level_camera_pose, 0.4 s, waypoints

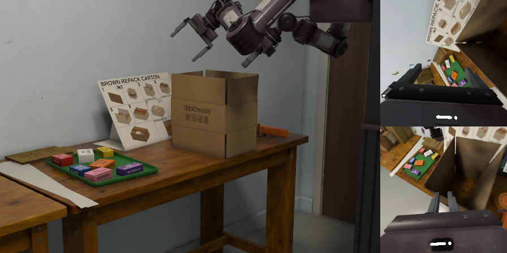R 202 175 1906, -69 72 5, 17 10 98, 20. L -22 114 1952, -73 67 15, 65 74 -14, 110. Base. Camera 520, 0 21 98, 100 0 0
R550544727431572505517510598020 L494529738427567515565574486110 B500500500

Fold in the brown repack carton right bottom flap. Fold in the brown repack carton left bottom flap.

R553552717438579498507509599020 L496544750451587509570545444110
